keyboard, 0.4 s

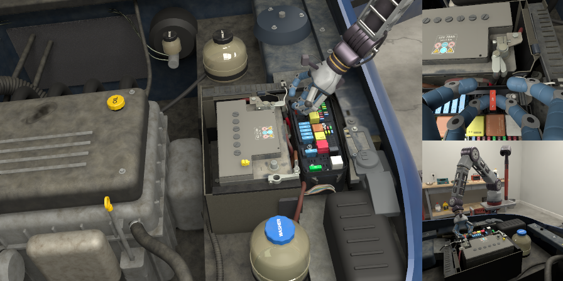R 141 890 971, -65 75 -7, -4 6 100, 38, tips 18 -27 131, 18 27 131, -18 9 146, -18 -9 146. Camera 889, -8 72 69, 99 11 0

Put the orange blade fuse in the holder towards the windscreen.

> d4 f1 i1 j1 x1
